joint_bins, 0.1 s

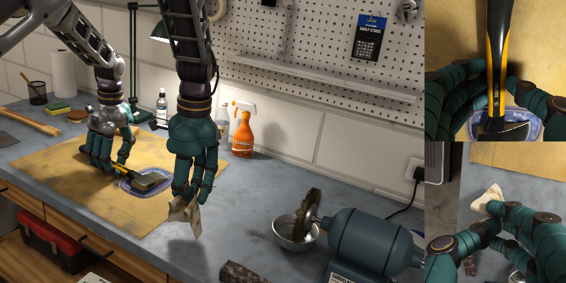R joints -11 55 -9 90 -19 40 8, 742 -114 151, -1 0 -100, 98 21 -1, 0, tips 0 -5 227, 37 -3 228, 0 21 237, -37 -1 228. L joints -3 75 -32 57 14 49 166, 860 302 37, 0 0 -100, 100 0 0, 28, tips 0 32 231, 37 -25 234, 0 -25 234, -37 -25 234. Torso joints 304. Camera -4 -649 755, 76 48 -44, 56 -83 6

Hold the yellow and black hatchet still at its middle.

128 128 128 128 128 128 128 0 128 128 128 128 128 128 128 128 128 128 128 128 128 128 128 128 128 128 128 17 128 128 128 128 128 128 128 128 128 128 128 128 128
